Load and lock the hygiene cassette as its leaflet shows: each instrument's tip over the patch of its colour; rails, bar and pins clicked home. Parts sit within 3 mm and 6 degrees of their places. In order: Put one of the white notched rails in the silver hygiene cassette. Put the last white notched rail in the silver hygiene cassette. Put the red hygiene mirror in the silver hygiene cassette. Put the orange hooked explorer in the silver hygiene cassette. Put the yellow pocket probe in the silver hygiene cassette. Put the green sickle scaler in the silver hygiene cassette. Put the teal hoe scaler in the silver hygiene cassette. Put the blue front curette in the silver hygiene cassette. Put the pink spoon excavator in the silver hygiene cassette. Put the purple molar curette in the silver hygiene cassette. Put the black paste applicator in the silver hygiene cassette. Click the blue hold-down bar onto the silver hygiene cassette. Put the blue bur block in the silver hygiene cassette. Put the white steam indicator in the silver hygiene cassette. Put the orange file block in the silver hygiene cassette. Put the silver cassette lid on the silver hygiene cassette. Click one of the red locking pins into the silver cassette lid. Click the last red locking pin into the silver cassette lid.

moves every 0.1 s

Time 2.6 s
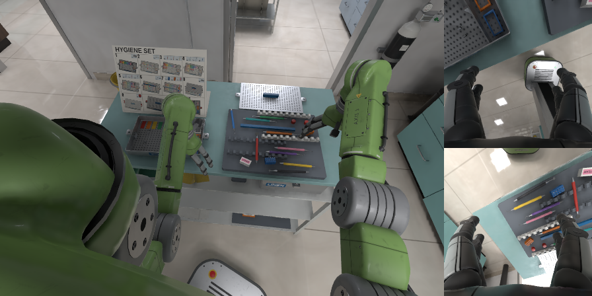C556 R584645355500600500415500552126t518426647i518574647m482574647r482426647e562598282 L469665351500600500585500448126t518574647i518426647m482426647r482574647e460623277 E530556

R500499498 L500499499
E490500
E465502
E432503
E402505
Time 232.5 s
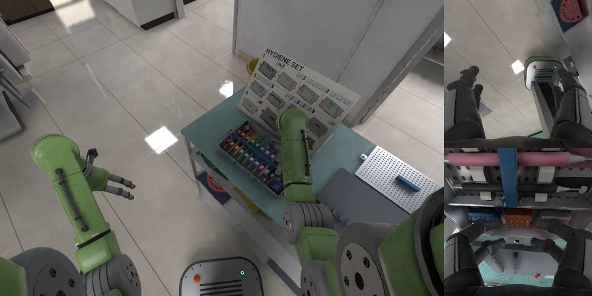C558 R564689337518593469571509570044t519470631i518530631m482529630r482470631e546632279 L405665314500600500600500508126t518574647i518426647m482426647r482574647e440627250 E494557

hold
R501498499
R501496499
R500492499
R499486500
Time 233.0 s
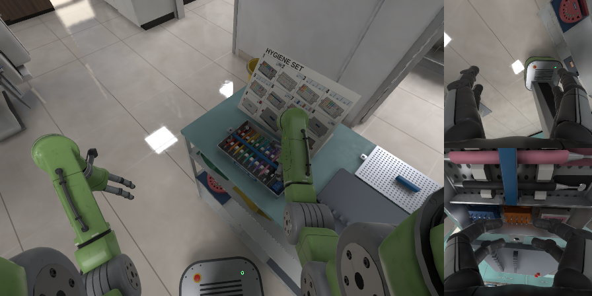C558 R564688337518593469571509570044t519470631i518530631m482530630r482470631e546631279 L405665314500600500600500508126t518574647i518426647m482426647r482574647e440627250 E494557

R503481499
R512475498501500501500
R524472498502500501500t500505499i500496499m500496500r500504500
R541476497503501502500t500506499i500495499m500495500r500505500
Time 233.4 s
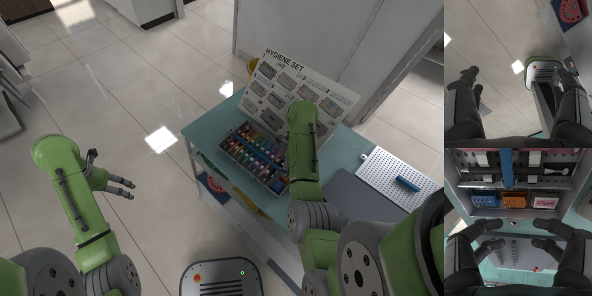C558 R567680337518594471570509570044t519470631i518530631m482530630r482470630e547626278 L405665314500600500600500508126t518574647i518426647m482426647r482574647e440627250 E494557

R554482496503502503500i500495500m500495500r500505500
R560486496504502503500i500495500m500495500r500505500
R560487497505501503500t500501500i500495500m500495500r500505500
R560487497505501502500t500501500
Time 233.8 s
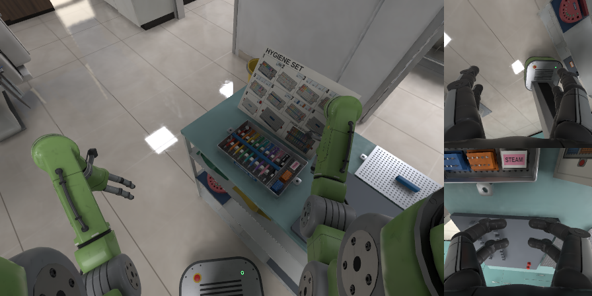C558 R592672335512596477572508569031t519476630i518523630m482523630r482477630e555624279 L405665314500600500600500508126t518574647i518426647m482426647r482574647e440627250 E494557

R560487496505502502500t500502500r500502500
R560487496506502502500t500499500i500498500m500498500r500502500
R560487496506502502500t500499500i500500501m500500501r500500501
R560487496506502502500t500501500i500498500m500498500r500502500
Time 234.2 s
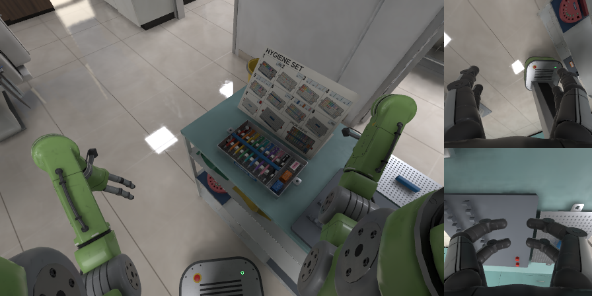C558 R617667334508598484574505568029t519476630i518521630m482521631r482480631e568621283 L405665314500600500600500508126t518574647i518426647m482426647r482574647e440627250 E494557

R560487496506502502500i500501500m500501500r500499500
R560487496506501502500t500502500i500500499
R560486496506501501500i500501500m500501500r500499500
R559486496506502501500
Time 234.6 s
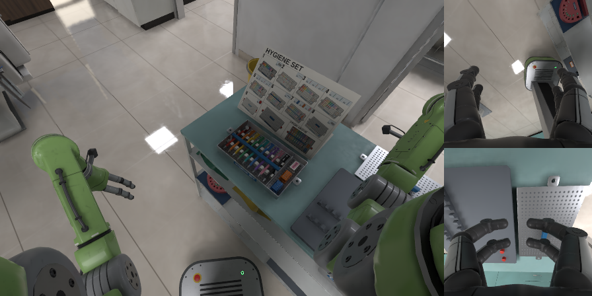C558 R642662332503600491575503566027t519478630i518521630m482521631r482479631e584615286 L405665314500600500600500508126t518574647i518426647m482426647r482574647e440627250 E494557

R556487497506502502500
R550488497505502501500
R541490498505502500500
R529492498504501500500
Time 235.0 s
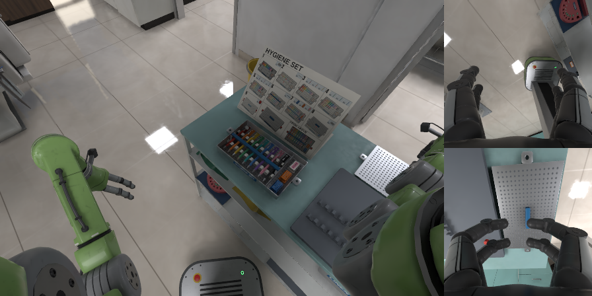C558 R664657330500600498577501564027t519478630i518521630m482521631r482479631e600604288 L404665314500600500600500508126t518574647i518426647m482426647r482574647e439627250 E494557

R518494499
hold
R501498500501500499500
hold
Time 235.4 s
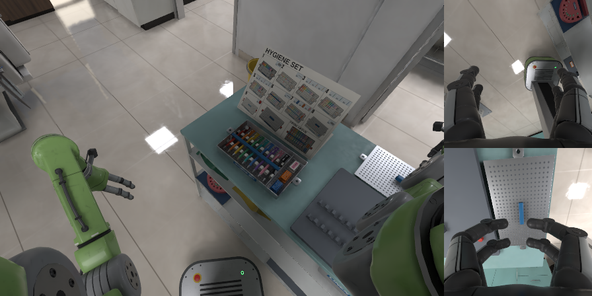C558 R669656330500600500577500564027t519478630i518521630m482521631r482479631e604601289 L404665314500600500600500508126t518574647i518426647m482426647r482574647e439627250 E494557

hold
hold
hold
R498499499
R497499499
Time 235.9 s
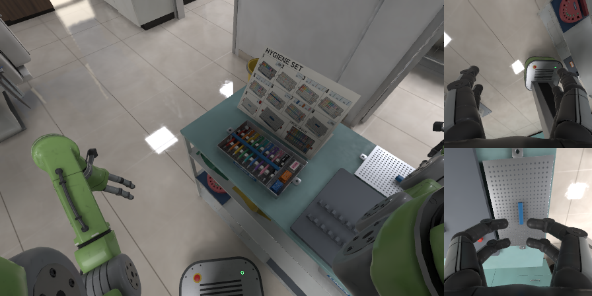C558 R669656330501600500577500564027t519478630i518521630m482521631r482479631e604601289 L404665314500600500600500508126t518574647i518426647m482426647r482574647e439627250 E494557

hold
hold
R499498499
hold
B495496503
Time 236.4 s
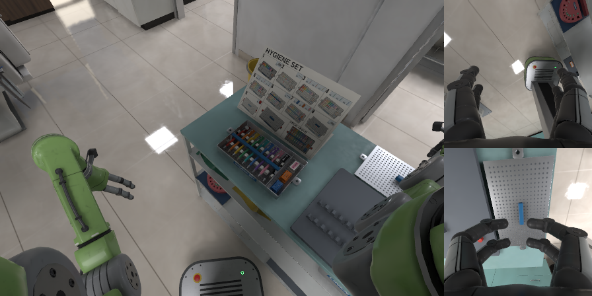C558 R669656330501600500577500564027t519478630i518521630m482521631r482479631e604601288 L405665314500600500600500508126t518574647i518426647m482426647r482574647e439627250 E494557

B486487508
B476479513
B473477514
B479482511
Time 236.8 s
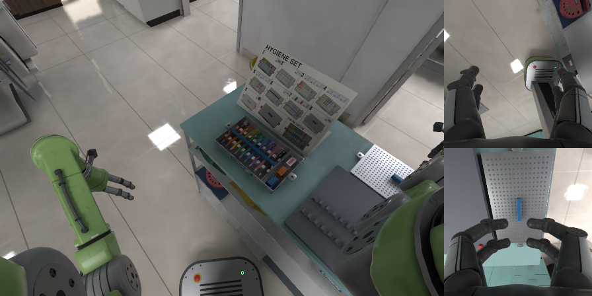C558 R669656329501600500577500564027t519478630i518521630m482521631r482479631e605601287 L405665313500600500600500507126t518574647i518426647m482426647r482574647e441627248 E494557

hold
hold
hold
hold
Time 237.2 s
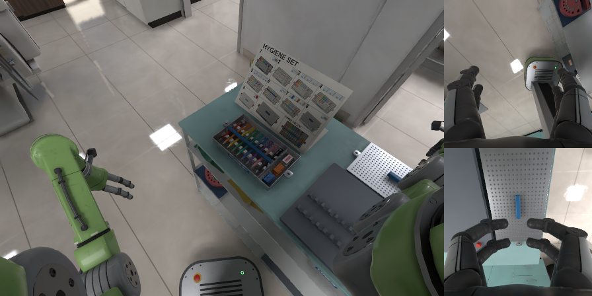C558 R667656331501600500577500564027t519478630i518521630m482521631r482479631e602602290 L403665315500600500600500508126t518574647i518426647m482426647r482574647e438627252 E494557

hold
hold
hold
hold
